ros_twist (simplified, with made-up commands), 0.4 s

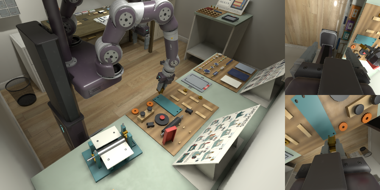R 353 -298 971, -7 16 -99, -95 29 11, 23. L 412 -42 1148, 0 0 -100, 0 -100 0, 94. Base. Camera -327 -767 1679, 53 49 -69, 71 -70 5

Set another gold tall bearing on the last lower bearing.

right_twist: {linear: {x: -0.233, y: -0.039, z: 0.060}, angular: {x: 0.02, y: 0.00, z: 0.09}}
right_gripper: {position: 0.013}
left_twist: {linear: {x: 0.000, y: 0.000, z: 0.000}, angular: {x: 0.00, y: 0.00, z: 0.00}}
left_gripper: {position: 0.094}
cmd_vel: {linear: {x: 0.000, y: 0.000}, angular: {z: 0.000}}
